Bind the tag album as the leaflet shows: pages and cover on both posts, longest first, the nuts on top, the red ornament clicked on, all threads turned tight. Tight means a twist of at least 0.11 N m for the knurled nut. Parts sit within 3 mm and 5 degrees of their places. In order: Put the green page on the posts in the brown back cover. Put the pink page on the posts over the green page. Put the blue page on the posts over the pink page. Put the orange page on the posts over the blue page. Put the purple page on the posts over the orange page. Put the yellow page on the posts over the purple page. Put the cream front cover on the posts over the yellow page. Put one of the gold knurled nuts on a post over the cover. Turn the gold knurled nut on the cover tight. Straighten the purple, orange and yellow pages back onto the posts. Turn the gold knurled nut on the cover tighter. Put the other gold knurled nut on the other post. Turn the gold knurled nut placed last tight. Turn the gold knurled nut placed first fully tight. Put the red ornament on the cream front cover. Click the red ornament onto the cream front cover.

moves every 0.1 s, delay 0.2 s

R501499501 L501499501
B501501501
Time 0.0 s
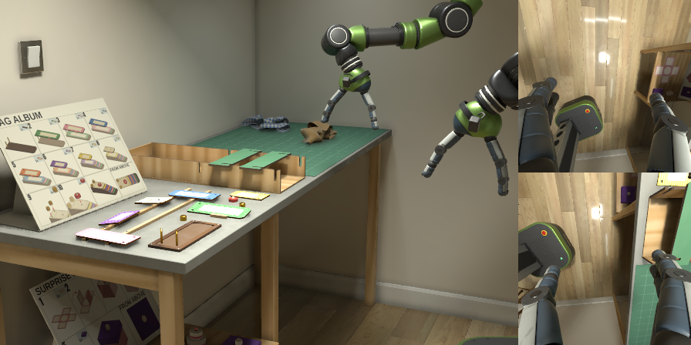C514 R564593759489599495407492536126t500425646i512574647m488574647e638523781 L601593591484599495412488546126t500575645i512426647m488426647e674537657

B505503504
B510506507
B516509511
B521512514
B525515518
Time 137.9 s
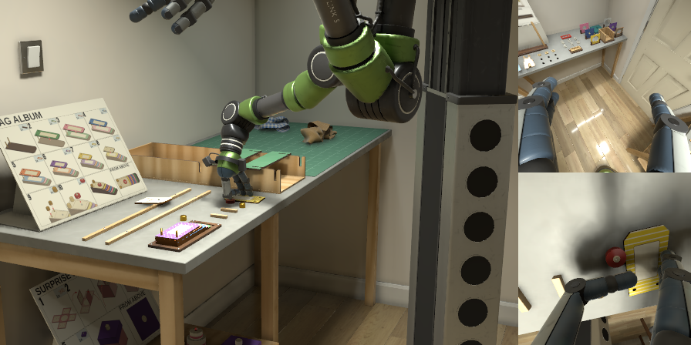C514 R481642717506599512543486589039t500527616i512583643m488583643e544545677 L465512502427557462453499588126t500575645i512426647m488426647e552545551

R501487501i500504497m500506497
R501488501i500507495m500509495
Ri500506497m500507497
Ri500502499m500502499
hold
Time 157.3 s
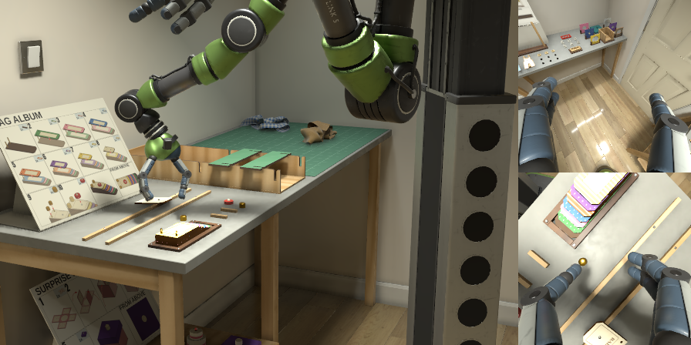C514 R440625682504593462405492471066t500458645i512541647m488541647e492525683 L465512502427556462453499588126t500575645i512426647m488426647e552545551

R494502537491561504500
R494502536492562506500
R495503535493562508500
R494503534494562509500
R494503533495561510500
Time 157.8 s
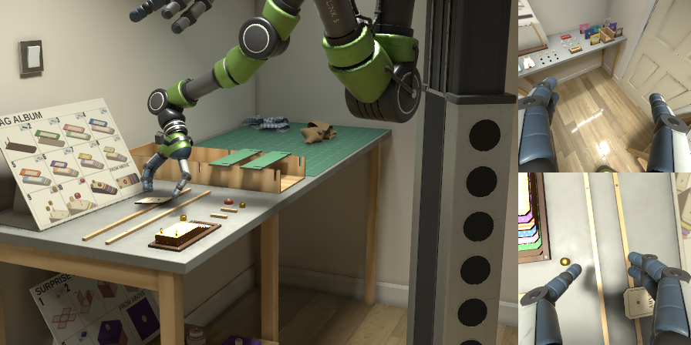C514 R436626697467587463416491553066t500458645i512541647m488541647e506531694 L465512502427556462453499588126t500575645i512426647m488426647e552545551

R493504532497561511500
R493505531499559511500
R494505527501553509500
R495505523502545508500
R496505518502535506500
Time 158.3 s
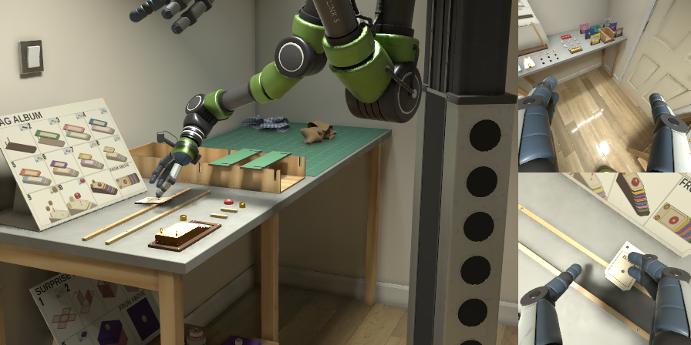C514 R432628711440580499485489598066t500458645i512541647m488541647e527542687 L465512502427556462453499588126t500575645i512426647m488426647e552545551

R497505513502525505500
R498504508502516504500
R499503505502510503500
R500502502
hold
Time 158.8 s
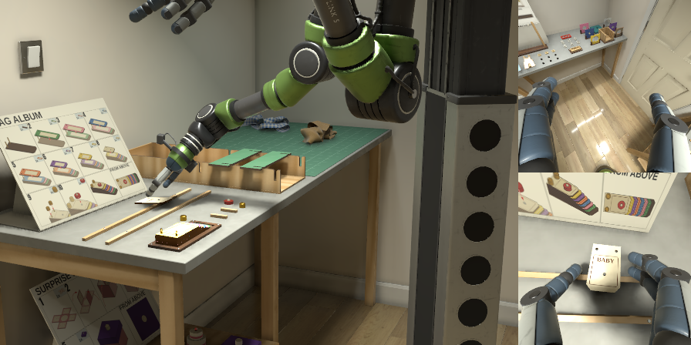C514 R430631719441575530532488594066t500458645i512541647m488541647e534544681 L465512502427557462453499588126t500575645i512426647m488426647e552545551

R501500500500501500500
hold
hold
hold
R498505501
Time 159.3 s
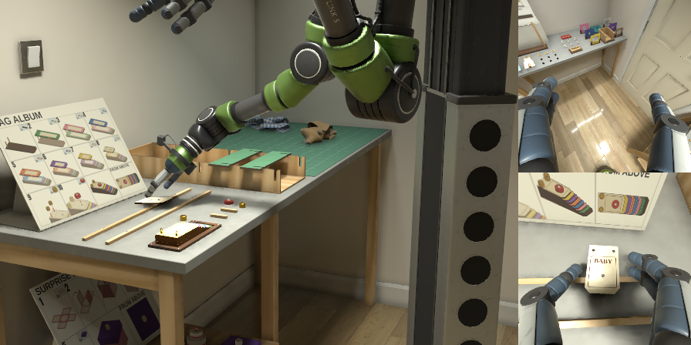C514 R430631720441574533537488592066t500458645i512541647m488541647e534544681 L465512502427556462453499588126t500575645i512426647m488426647e552545551

R496511501
R495514502
R496514502
R497513502
R498511502
R499508501
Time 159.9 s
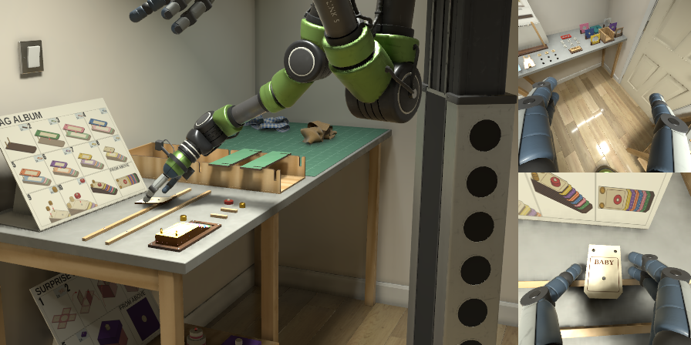C514 R428635720441574533537488592066t500458645i512541647m488541647e530543683 L465512502427556462453499588126t500575645i512426647m488426647e552545551

hold
hold
hold
Rt500500501
hold
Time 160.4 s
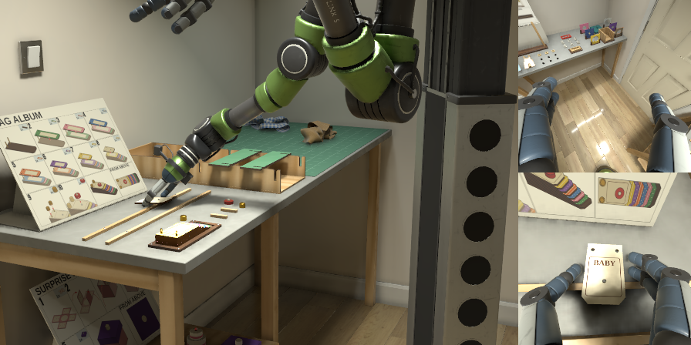C514 R428638721441574533537488592066t500458645i512541647m488541647e526542685 L465512502427556462453499588126t500575645i512426647m488426647e552545551

Rm500492500
R501500500501500500500t500511500m500490500
Rt500512500
hold
Rt500507499m500495499
R501500501t500506499m500491499
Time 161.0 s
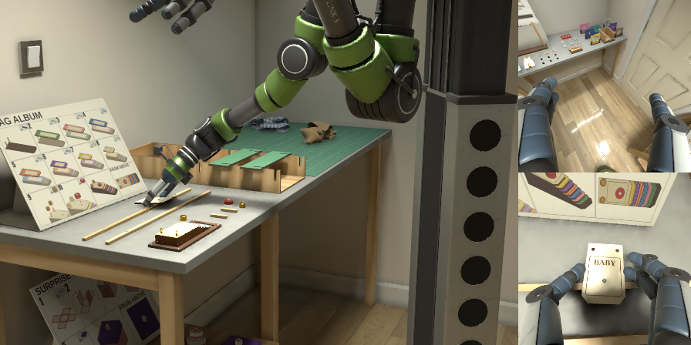C514 R428638720441574533537488592056t500465646i512541647m488535647e526542685 L465512502427556462453499588126t500575645i512426647m488426647e552545551

Rm500487498
Rm500483497
Rm500481496
Rm500481496
Rm500481496
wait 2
R500499499
R500496499
R500493499
R501490500
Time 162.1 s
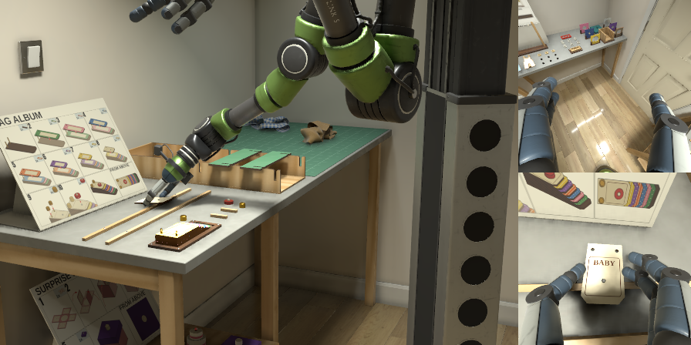C514 R428638721441574534537488592056t500464646i512541647m488532647e526542685 L465512502427556462453499588126t500575645i512426647m488426647e552545551

R502490499m500505501
R501490500m500516502
R501492500m500519502
Rm500510501
Rm500498500
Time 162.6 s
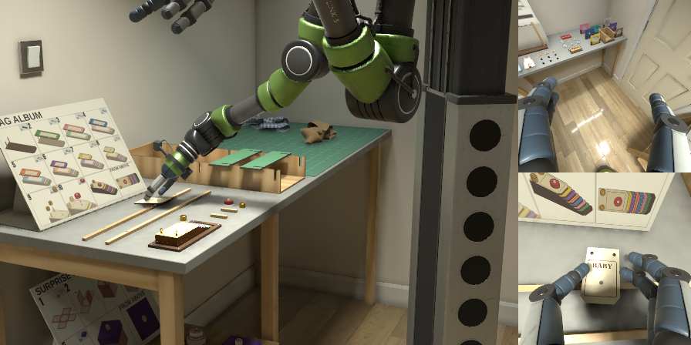C514 R427635721441574534537488592049t500470645i512541647m488532647e529543683 L465512502427556462453499588126t500575645i512426647m488426647e552545551

Rm500493499
Rm500493499
hold
Rt500490496i500499494m500507494
R500498500499499498500t500489493i500498493m500507493
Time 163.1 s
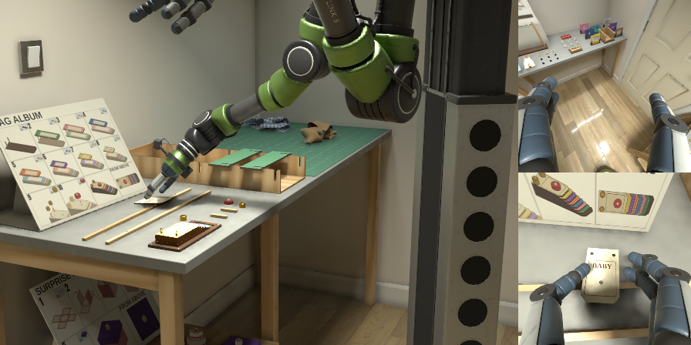C514 R428634721441574534537488592049t500471645i512541647m488533647e530543683 L465512502427556462453499588126t500575645i512426647m488426647e552545551

R499497500497499497500t500491493i500498493m500506493
R498496500496499495500t500496499i500499500m500503500
R498496499496500495500t500507498i500494499m500495499
Rt500500499i500500499m500500499
hold
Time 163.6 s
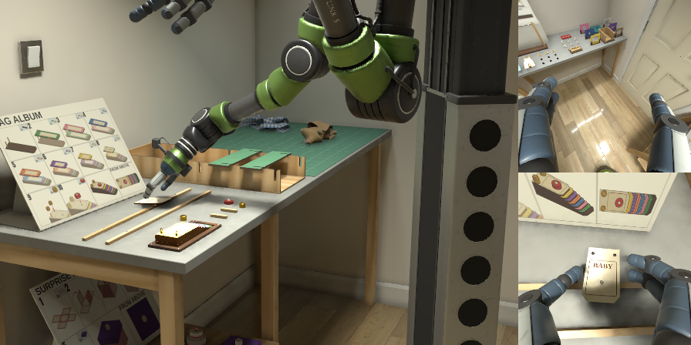C514 R427633720444577531536489593061t500461640i512538641m488539641e529542684 L465512502427556462453499588126t500575645i512426647m488426647e552545551

Rt500496499
hold
hold
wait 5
R498505501500500499500
R497510501499500499500
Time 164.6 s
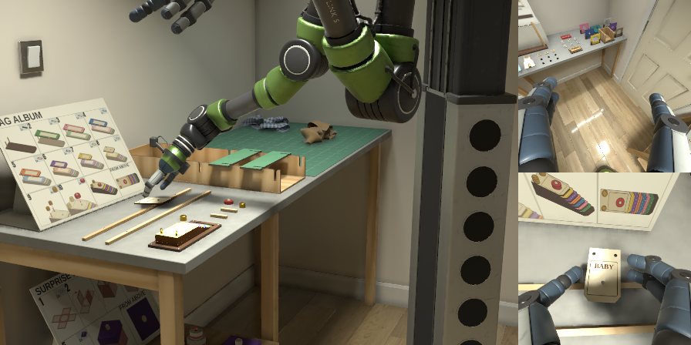C514 R427633720446578530536490593060t500461638i512538639m488538639e528542684 L465512502427556462453499588126t500575645i512426647m488426647e552545551

R496513502
R498513501499500499500
R499511501
R500507500
R501504500
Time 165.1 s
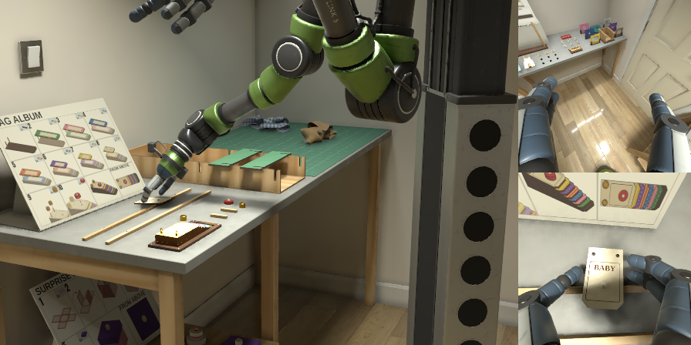C514 R425637721447579529536490593060t500461638i512538639m488538639e523541687 L465512502427557462453499588126t500575645i512426647m488426647e552545551

hold
hold
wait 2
R499501501t500508492i500492492m500492492
R498502501501499500500t500512492i500488492m500488492
R498503501t500511493i500489493m500489493
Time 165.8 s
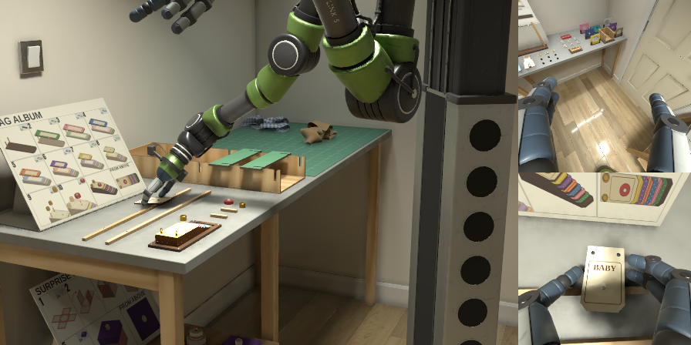C514 R425639721447580529536490593060t500461638i512538639m488538639e521540688 L465512502427556462453499588126t500575645i512426647m488426647e552545551

R499503501t500509497i500491497m500495498
Rt500498500i500504501m500501500
Rt500502499i500503501m500498500
Rt500505498i500501500m500495499
hold
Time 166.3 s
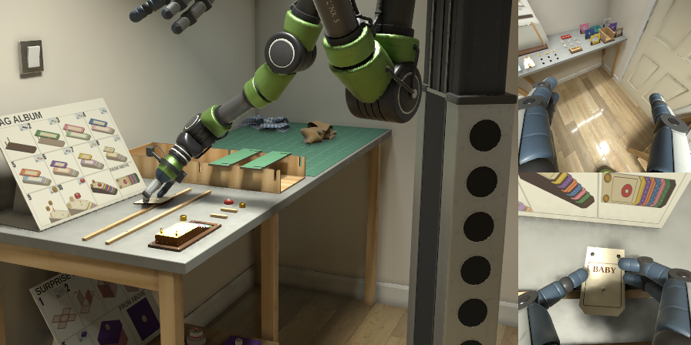C514 R424640721447579529535489593041t500470631i512525631m488531632e519538689 L465512502427556462453499588126t500575645i512426647m488426647e552545551

Rt500509495i500493496m500490496
hold
Rt500509496
Ri500499500m500489496
hold
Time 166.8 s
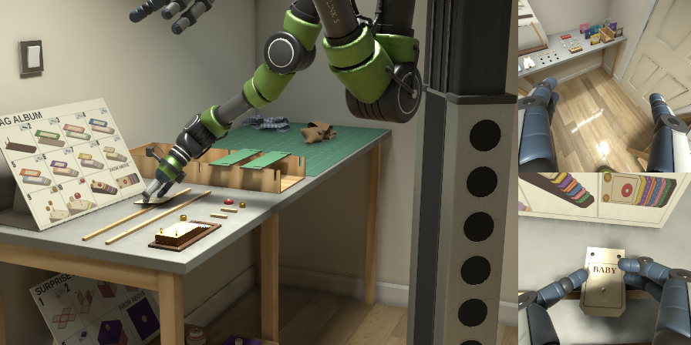C514 R424640721447579529535489593040t500470629i512523629m488532632e518538689 L465512502427557462453499588126t500575645i512426647m488426647e552545551

hold
R502498500
R502495500
R501491500
R501488500
R501485500
R501484500
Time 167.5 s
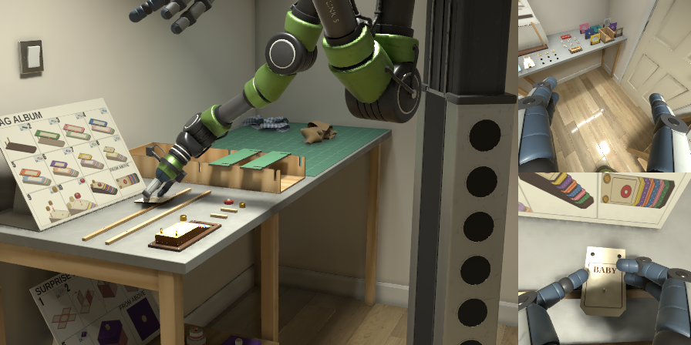C514 R424639721447579529535489593040t500471629i512522629m488532632e520539688 L465512502427556462453499588126t500575645i512426647m488426647e552545551

hold
R501493500
hold
hold
hold
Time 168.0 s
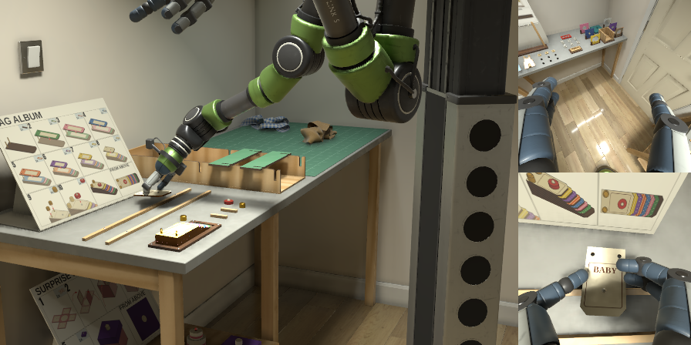C514 R424634721447579529535489593040t500471629i512522629m488532632e524541686 L465512502427556462453499588126t500575645i512426647m488426647e552545551

hold
R503496495500497500500
R506492490500494500500
R510490480500488501500
R514490471500481501500
R519490460500474502500
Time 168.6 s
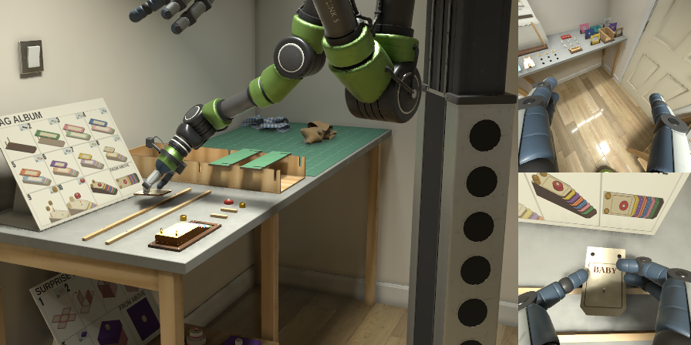C514 R425633720446579528533489594040t500471629i512522629m488532632e525541685 L465512502427556462453499588126t500575645i512426647m488426647e552545551

R523491451500468502500
R525492445500464502500
R526493442500462502500t500507498m500488495
R526494441500461502500
R526495441499460502500
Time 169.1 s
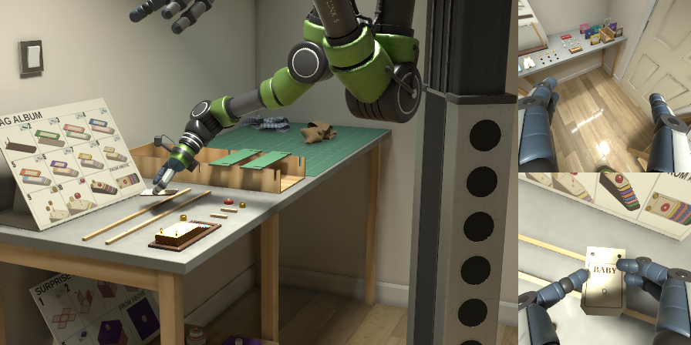C514 R432629704438578508499489599039t500471629i512522629m488532632e533544681 L465512502427556462453499588126t500575645i512426647m488426647e552545551

R525496441499460502500
R525497440499460502500
R525497440498461502500
R525498440498461502500
R525498440498461501500
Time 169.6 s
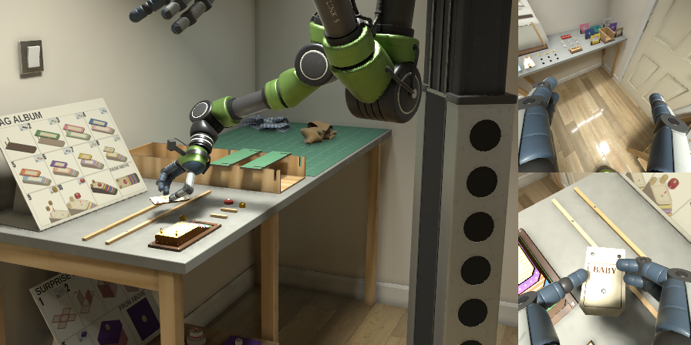C514 R441628680441576475448488585040t500470630i512522629m488532631e536545678 L465512502427556462453499588126t500575645i512426647m488426647e552545551

R525499441498461501500
R522500447498465501500
R519501455498470501500
R513504465499478500500
R506505475499487500500
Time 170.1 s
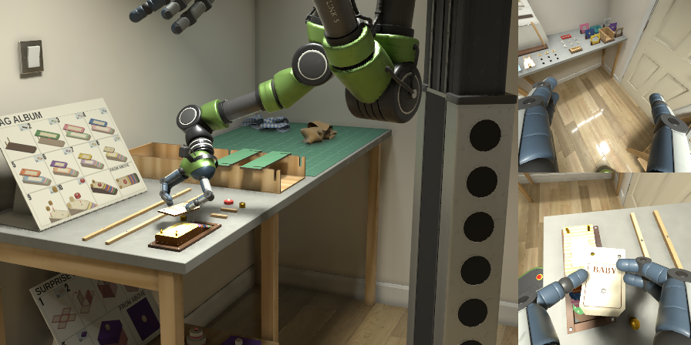C514 R451627655460574446413488547040t500470630i512522629m488531631e533544676 L465512502427556462453499588126t500575645i512426647m488426647e552545551

R501505484499493500500
R500504490
hold
hold
hold
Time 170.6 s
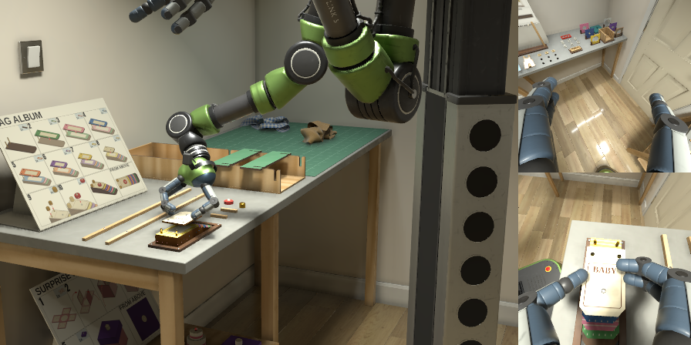C514 R454629645471574439405488529040t500470630i512522629m488531631e528543674 L465512502427556462453499588126t500575645i512426647m488426647e552545551

hold
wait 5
R498500494501500500500
R495500488501500499500
R493500485
R493500486501500499500
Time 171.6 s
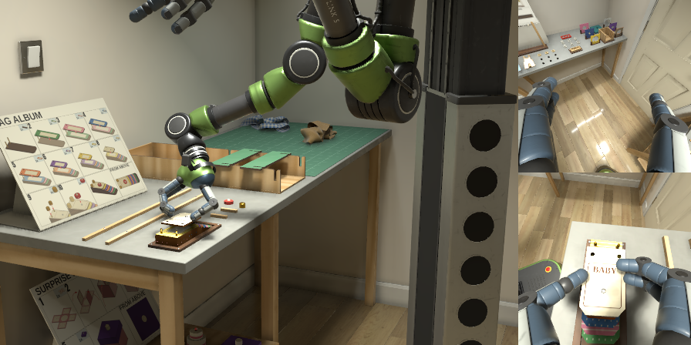C514 R454630643472574439405488529040t500470630i512522629m488531631e527543674 L465512502427556462453499588126t500575645i512426647m488426647e552545551

R494500490
R497500494
R499501497
R500502499
R501503500
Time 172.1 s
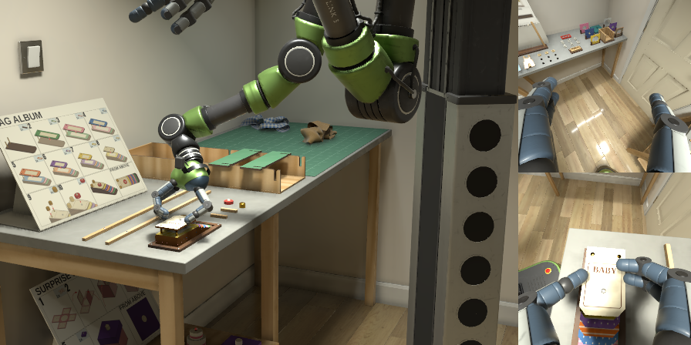C514 R451630639473575439405489529040t500470630i512522629m488531631e524542673 L465512502427557462453499588126t500575645i512426647m488426647e552545551

R501504500
R501504500
R501504500
R501503501
hold
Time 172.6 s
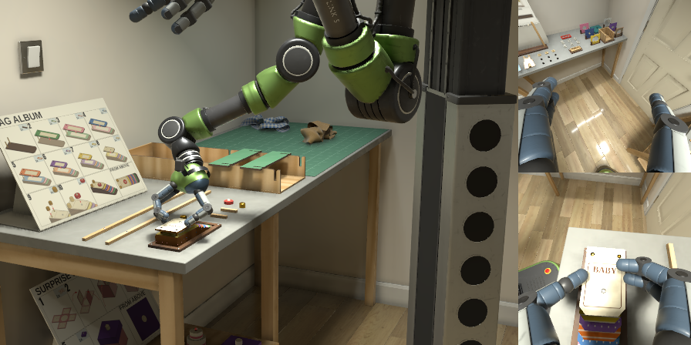C514 R451632638473575439405489529040t500470630i512522629m488531631e523542673 L465512502427556462453499588126t500575645i512426647m488426647e552545551

hold
hold
hold
R500502500
R500503500
R501503500
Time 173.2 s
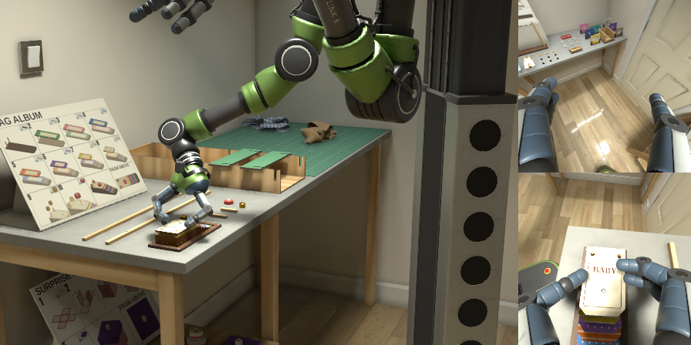C514 R451632639473575439405489529040t500470630i512522629m488531631e522541673 L465512502427556462453499588126t500575645i512426647m488426647e552545551

hold
hold
hold
Rt500506499m500491497
Rt500502500m500497499
Rt500499500i500501500m500501501
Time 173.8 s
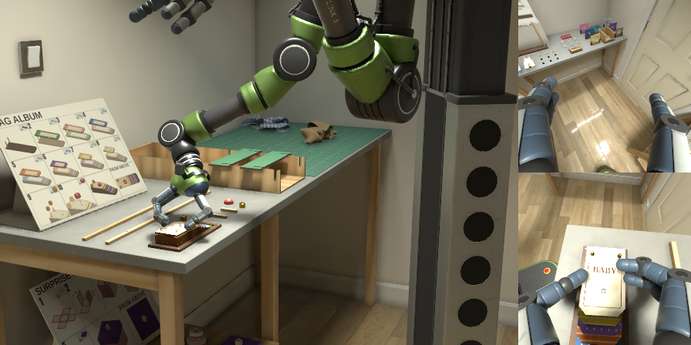C514 R451633638473575439405489529040t500470630i512522629m488531631e521541673 L465512502427556462453499588126t500575645i512426647m488426647e552545551

Rt500498499i500502500m500502503
Rt500496500i500504500m500503505
Rt500491508i500511507m500505510
Rm500505507
Ri500509507m500503502
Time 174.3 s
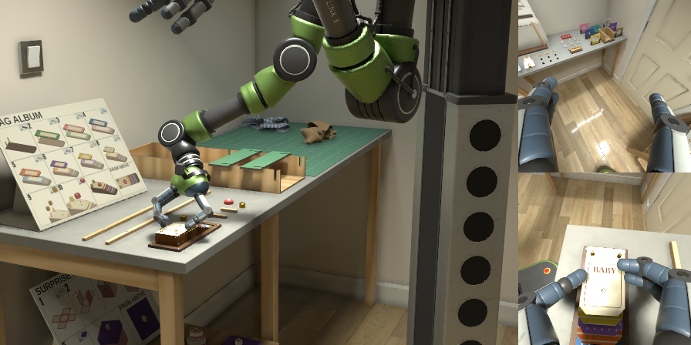C514 R451633638473575439405489529043t500468630i512524629m488533634e521541673 L465512502427556462453499588126t500575645i512426647m488426647e552545551

Ri500507505
hold
R500499500
R500498500i500501500
R501497500
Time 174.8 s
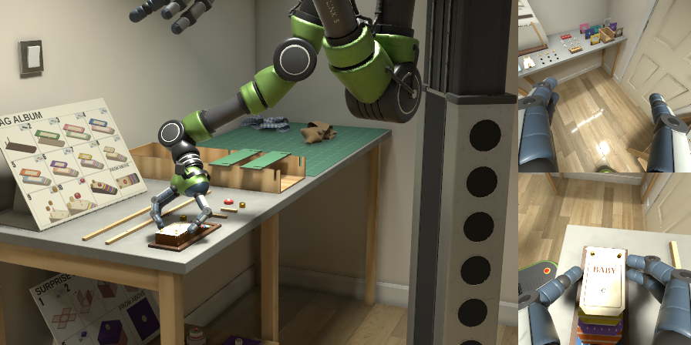C514 R451633638473575439405489529060t500460638i512537638m488538639e521541673 L465512502427556462453499588126t500575645i512426647m488426647e552545551

R501495501
R501494501
R501491501
R501489500
R501490500
